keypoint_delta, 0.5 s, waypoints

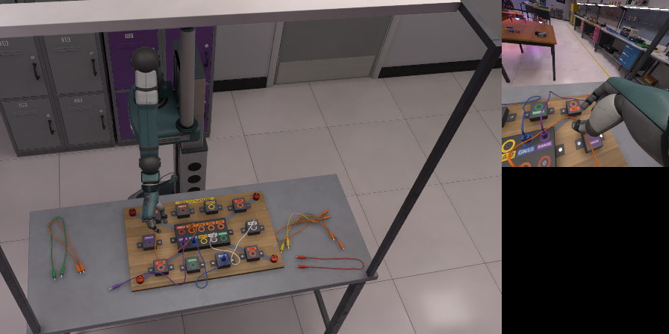R -160 1687 1087, 43 89 -18, -43 3 -90, 17, tips 15 25 125, 16 69 125, 6 44 74. Base. Camera 1846, 8 77 63, 100 -10 0

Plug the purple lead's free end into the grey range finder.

R504499501497501496501501504t500500500i500500500m500500500 B576500500
